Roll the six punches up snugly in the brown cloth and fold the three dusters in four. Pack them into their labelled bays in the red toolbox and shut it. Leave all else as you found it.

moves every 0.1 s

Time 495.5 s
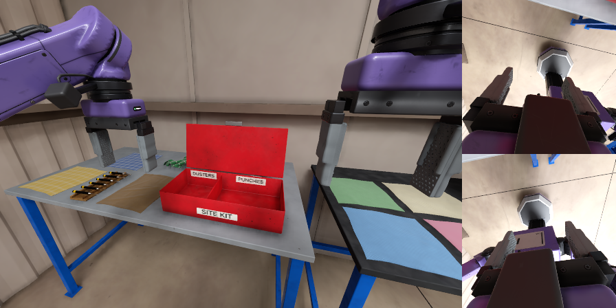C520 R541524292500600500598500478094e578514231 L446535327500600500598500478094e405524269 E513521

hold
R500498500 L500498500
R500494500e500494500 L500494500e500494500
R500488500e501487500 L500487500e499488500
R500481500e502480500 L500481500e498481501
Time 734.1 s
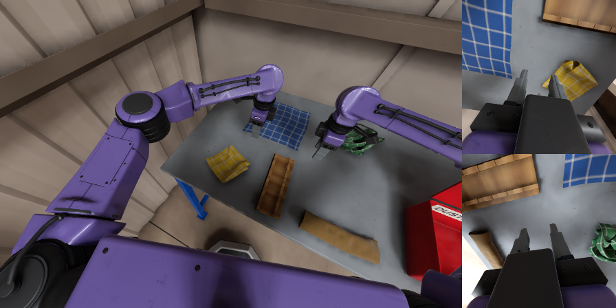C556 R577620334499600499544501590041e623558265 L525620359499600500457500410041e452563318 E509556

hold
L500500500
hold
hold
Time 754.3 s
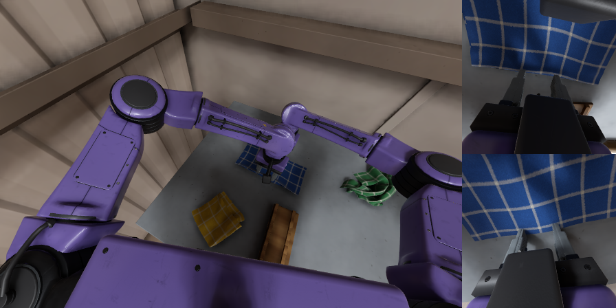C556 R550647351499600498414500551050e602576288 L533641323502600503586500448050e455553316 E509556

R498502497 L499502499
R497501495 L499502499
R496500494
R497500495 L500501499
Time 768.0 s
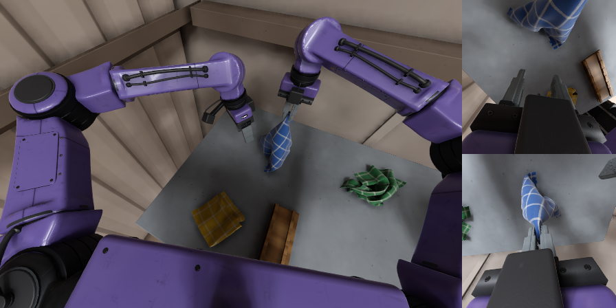C556 R546593350500600500408500539010e599551287 L512603341529596497536486408050e417550313 E509556

R511478488500479500500 L506495504499514484500
R510480489500480500500 L506495504500514484500
R509481489500480499500 L506496504500513483500
R508481489499479499500e506498495 L506496504500513483500
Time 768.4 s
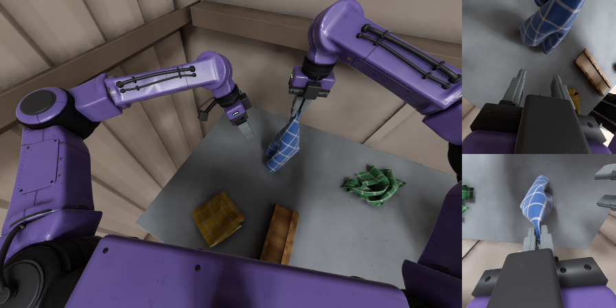C556 R549585346500600501401500513010e603549284 L514602342547588490515480403050e412557313 E509556

R508481489499479500500 L506495504500513483500e491526500
R508482489499479500500 L506494504500512483500
R508482489500479500500 L506494503500511483500
R507482488500479500500 L507493502500510483500
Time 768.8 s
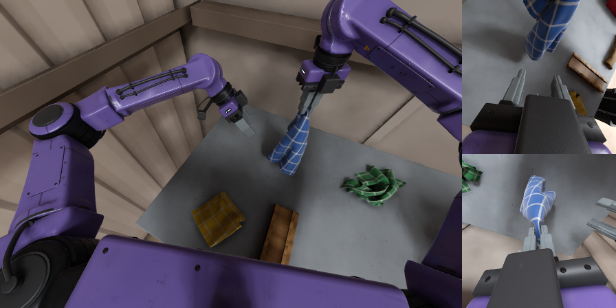C556 R552578342500600500401500486010e605548282 L516599343563576481496479402050e409566313 E509556

R507482488500479500500 L507493502500510483500
R507483488500479500500 L509493502500510482500
R507483489500479500500 L510493502501510482500
R506485489499479500500 L512493501501510481500
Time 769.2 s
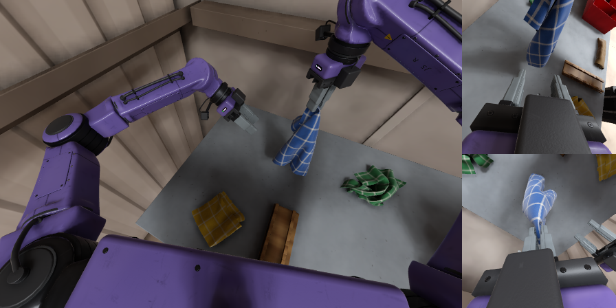C556 R555572338500600501408500460010e608547279 L519597344575560473478483404050e409573313 E509556

R506485489499479500500 L512493501501509481500
R505485489500479499500e504492493 L512493501500508481500e509526501
R505485489500479500500e504489491 L513493501500508481500e511526500
R504487489500479500500e503488490 L513492500500507481500e513525500
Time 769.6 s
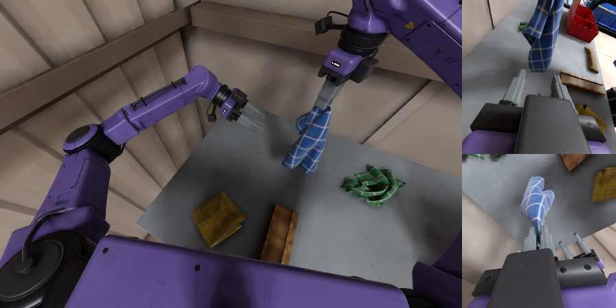C556 R557567334500600501421500439010e609544277 L523595345583544465466490406050e412583313 E509556

R504488490500480500500e503492492 L513493500500507482500
R503490492500483500500e502492493 L511493500500505484500
R502492494500486500500e501491494 L510495500500504487500
R501495495499490500500 L507496500500503490500
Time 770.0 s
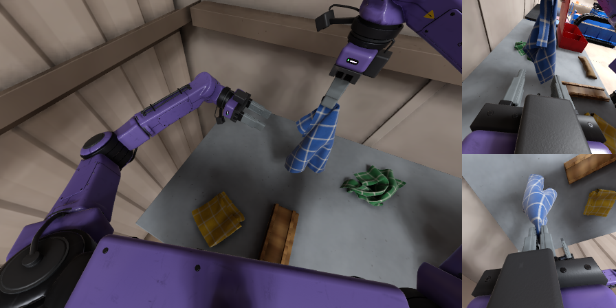C556 R558563331500600500438500421010e610541274 L528592345588525458457499410050e416590313 E509556

R500497496500494500500 L504498500500502494500
R500498498 L502498500
R500499499500499500500 L501500500500500499500
hold
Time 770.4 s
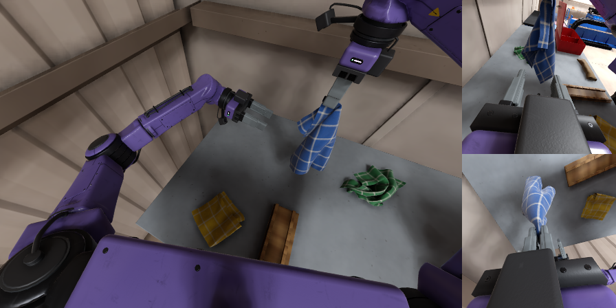C556 R558563330500600500441500419010e610540273 L529592345588521457456500410050e418591313 E509556

hold
hold
hold
hold
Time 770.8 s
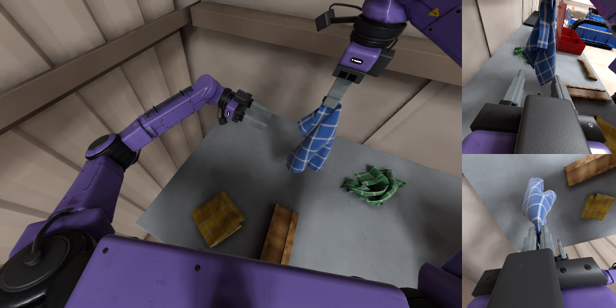C556 R558563330500600500441500419010e610540273 L529592345588521457456500410050e418591313 E509556

hold
hold
hold
hold
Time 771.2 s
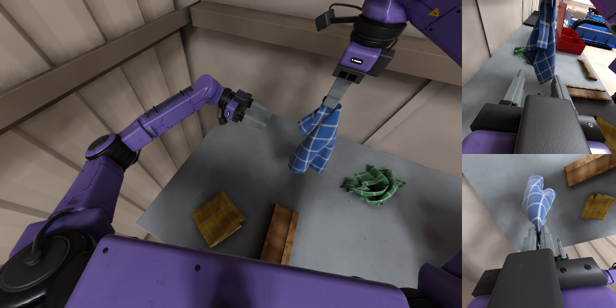C556 R558563330500600500441500419010e610540273 L529592345588521457456500410050e418591313 E509556

hold
hold
hold
hold
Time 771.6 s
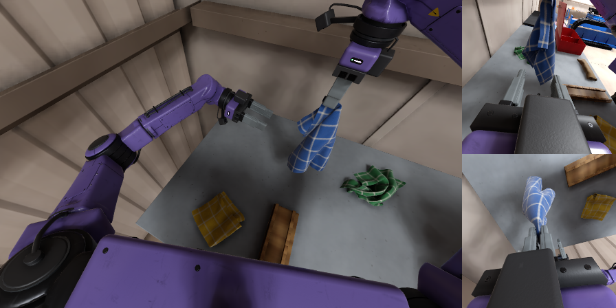C556 R558563330500600500441500419010e610540273 L529592345588521457456500410050e418591313 E509556

hold
hold
hold
hold
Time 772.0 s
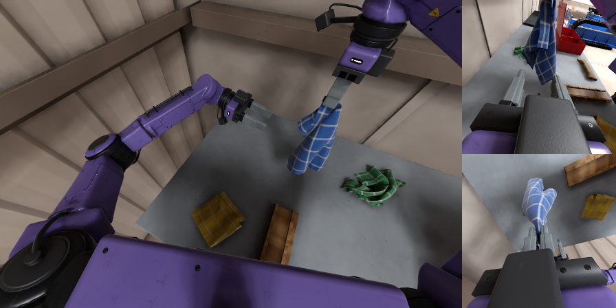C556 R558563330500600500441500419010e610540273 L529592345588521457456500410050e418591313 E509556

hold
hold
hold
hold
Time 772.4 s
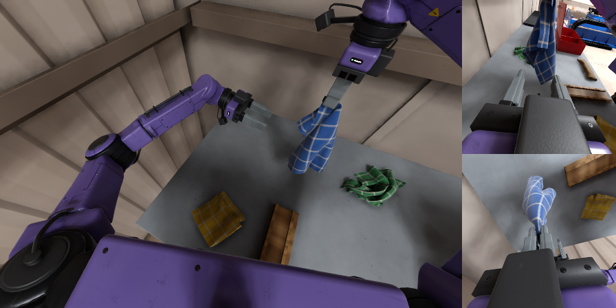C556 R558563330500600500441500419010e610540273 L529592345588521457456500410050e418591313 E509556

hold
hold
hold
hold
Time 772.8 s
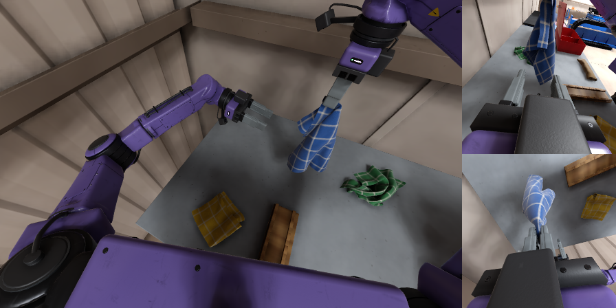C556 R558563330500600500441500419010e610540273 L529592345588521457456500410050e418591313 E509556

hold
hold
hold
hold
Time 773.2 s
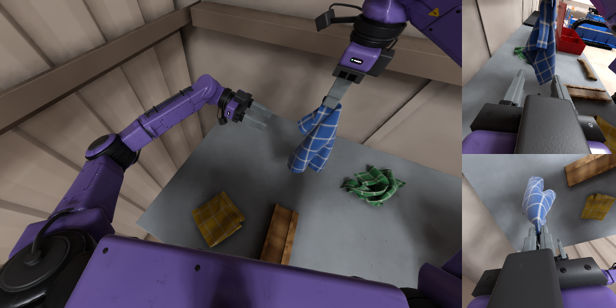C556 R558563330500600500441500419010e610540273 L529592345588521457456500410050e418591313 E509556

hold
hold
hold
R500500500500499500500 L501499499500501500495
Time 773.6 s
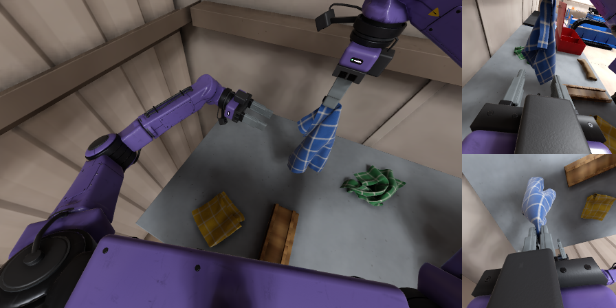C556 R558563330500600500441500419010e610540273 L529592345588521457456500410050e418591313 E509556

R499500499500498500500 L502497498500502500500
R499500499500496500500 L504495497500503501495
R499500498500494500500 L505494495501505501500
R500500497500491500500 L507491493501507501495
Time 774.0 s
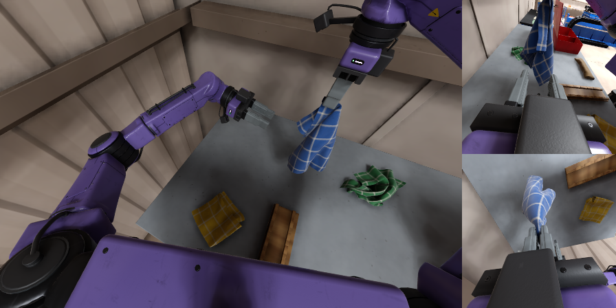C556 R558563330500600500446500416009e610541273 L530590343586522453452501412034e420590314 E509556

R499500496500489500500 L509489491501509502500
R499500495500487500500 L511488491501509502495
R499500495500487500500 L512488490502510502500
R500500495500487500500 L511488490502510502497
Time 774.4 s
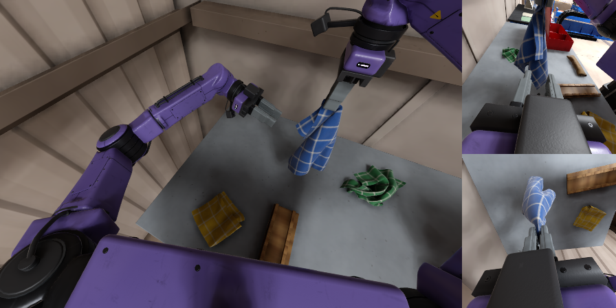C556 R557563328500600500461500408009e611542273 L534586340579525444442501419026e427586317 E509556

R499500495500487500500 L511487490502510502500
R499499495500486500500 L511487490502510502500
R499500495500486500500 L511488490501510502500
R499500495500487500500 L510488491501510502500
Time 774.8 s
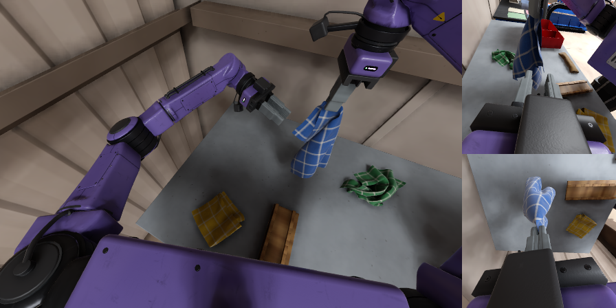C556 R557563326500600500477500403003e612543273 L538581337570528434432500427027e436581319 E509556

R499500496500488500500 L510489491502509502500
R499499496500489500500 L508490492502508502500
R499500497500491500500 L507491493501507501500
R499500497500494500500 L504494496500505501500
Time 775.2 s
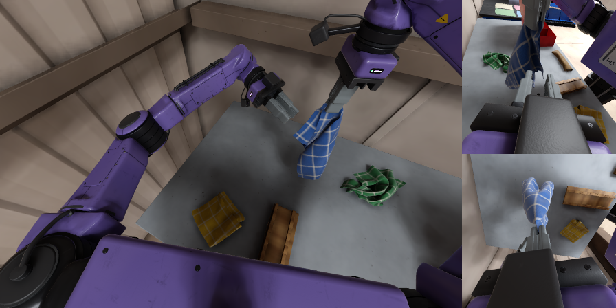C556 R557563325500600501490501400003e612544273 L541577334562530428424500434027e444577319 E509556

R499500499499496500500 L503496497
hold
hold
hold
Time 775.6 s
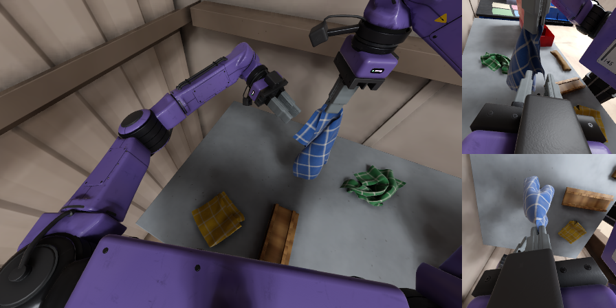C556 R557563325500600500493500400003e612544273 L542577333561531427424500435027e446576319 E509556

hold
hold
hold
L500500500
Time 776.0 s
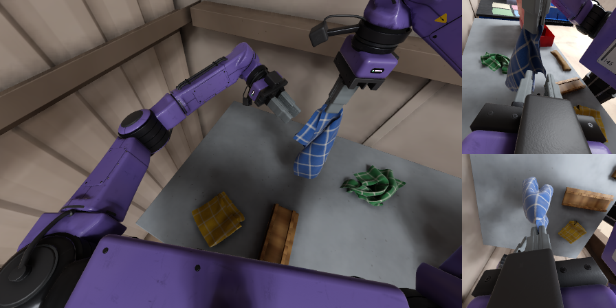C556 R557563325500600500493500400003e612544273 L542577333562531427424500435027e446576319 E509556

hold
hold
hold
hold
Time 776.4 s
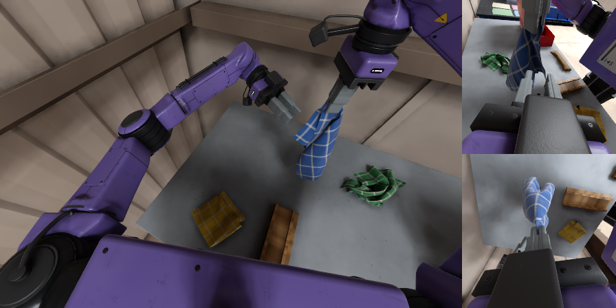C556 R557563325500600500493500400003e612544273 L542577333562531427424500435027e446576319 E509556

hold
hold
hold
hold
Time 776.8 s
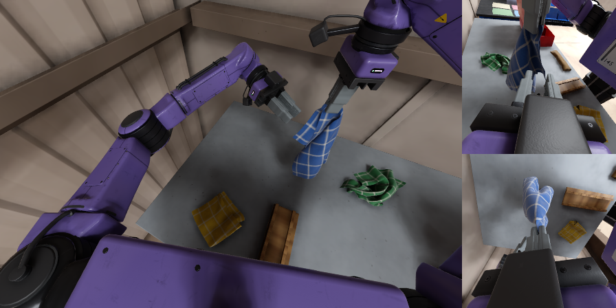C556 R557563325500600500493500400003e612544273 L542577333562531427424500435027e446576319 E509556

hold
hold
hold
hold
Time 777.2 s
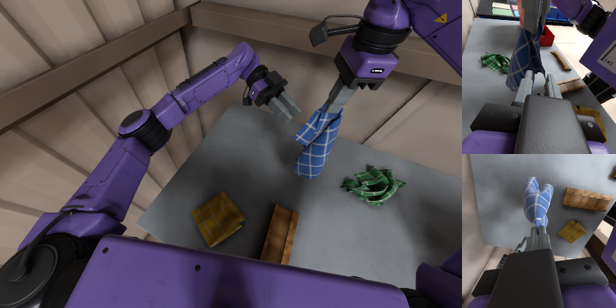C556 R557563325500600500493500400003e612544273 L542577333562531427424500435027e446576319 E509556

hold
hold
hold
hold
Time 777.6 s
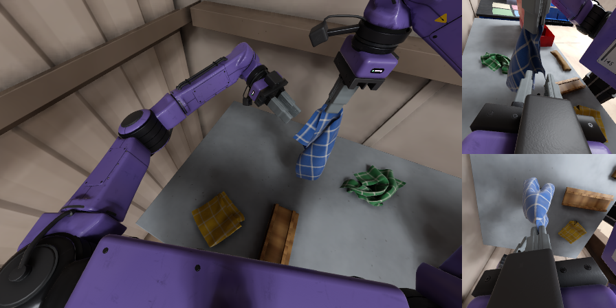C556 R557563325500600500493500400003e612544273 L542577333562531427424500435027e446576319 E509556

hold
hold
hold
hold
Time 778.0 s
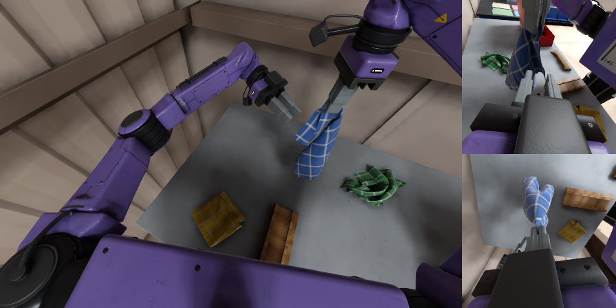C556 R557563325500600500493500400003e612544273 L542577333562531427424500435027e446576319 E509556

hold
hold
hold
hold
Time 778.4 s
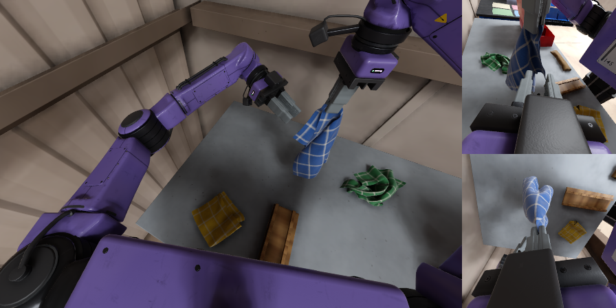C556 R557563325500600500493500400003e612544273 L542577333562531427424500435027e446576319 E509556

hold
hold
hold
hold
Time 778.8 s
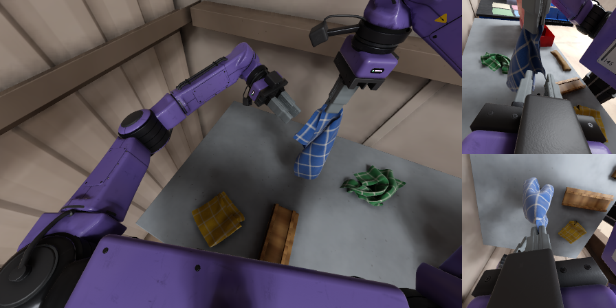C556 R557563325500600500493500400003e612544273 L542577333562531427424500435027e446576319 E509556

hold
hold
hold
hold
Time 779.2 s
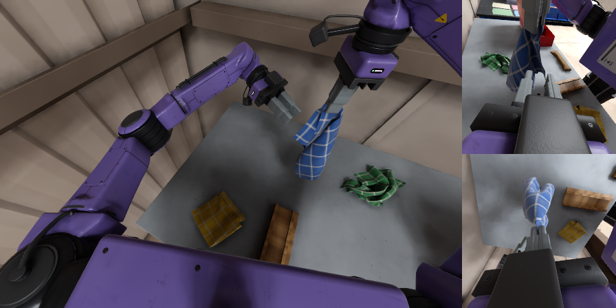C556 R557563325500600500493500400003e612544273 L542577333562531427424500435027e446576319 E509556

hold
hold
hold
hold
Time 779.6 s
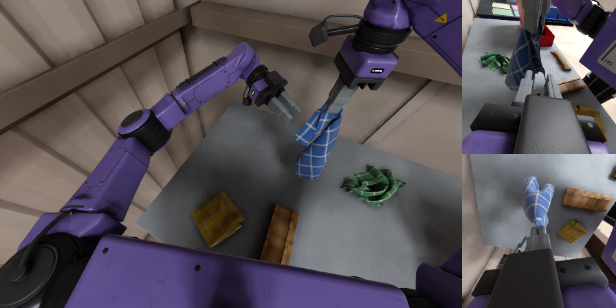C556 R557563325500600500493500400003e612544273 L542577333562531427424500435027e446576319 E509556

hold
L500500499500500501500
L500500499499499502500
L499500497497497504500
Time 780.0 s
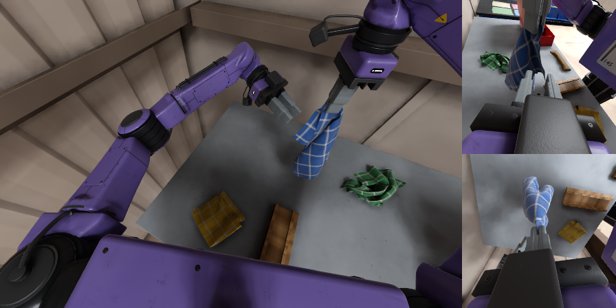C556 R557563325500600500493500400003e612544273 L542577333561531427424499435027e446576319 E509556

L499501496495494505500e489506501
L499501494493492507500
L499502493492490509500
L500502492491490511500
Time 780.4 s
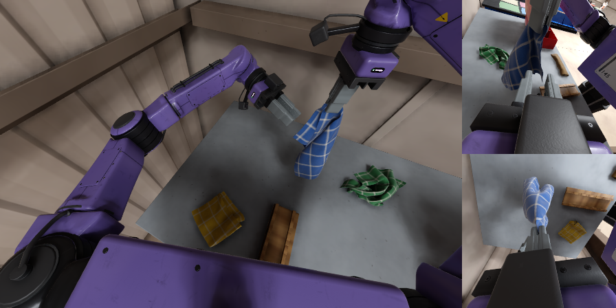C556 R557563325500600500493500400003e612544273 L541577331566531432432485428027e440577319 E509556

L501503490491490511500
L503504488492491509500
L505506486495493506500
L507506487497497503500
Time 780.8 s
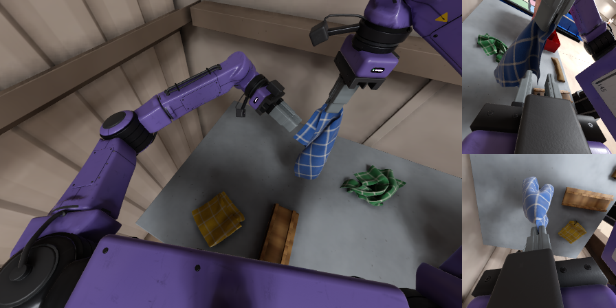C556 R557563325500600500493500400003e612544273 L543579327570532436443472423027e434577319 E509556

L508505488
L510505489
L511504490
L510503492
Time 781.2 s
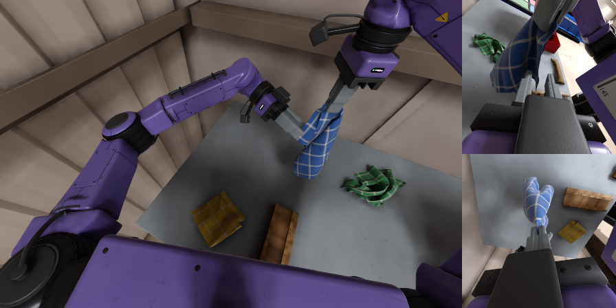C556 R557563325500600500493500400003e612544273 L546581323569532436443471424027e435578319 E509556

L508503494
L506502496
L504502497
hold
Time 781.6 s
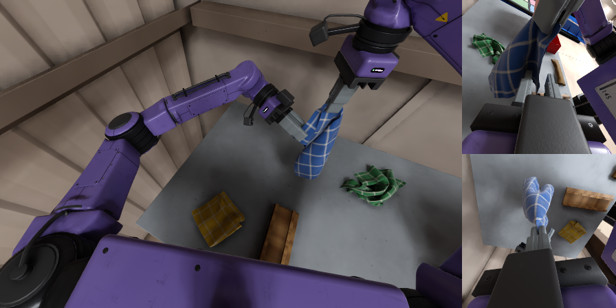C556 R557563325500600500493500400003e612544273 L549582321569532436443471424027e437578319 E509556

hold
hold
hold
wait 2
L500499500500500500494
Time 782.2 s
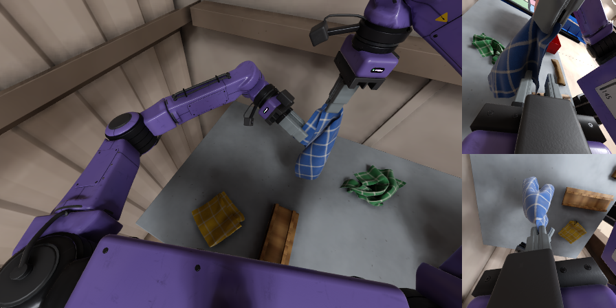C556 R557563325500600500493500400003e612544273 L549582321569532436443471424027e437578319 E509556

hold
L500500500500500500494
L500500500
L500500500500500500495
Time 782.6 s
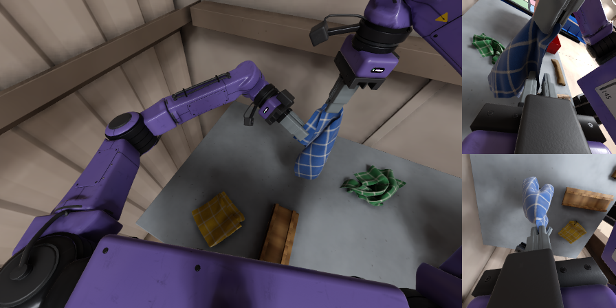C556 R557563325500600500493500400003e612544273 L549582321569532436443471424014e437578319 E509556

hold
L500500500500500500497
hold
L500500500500500500497
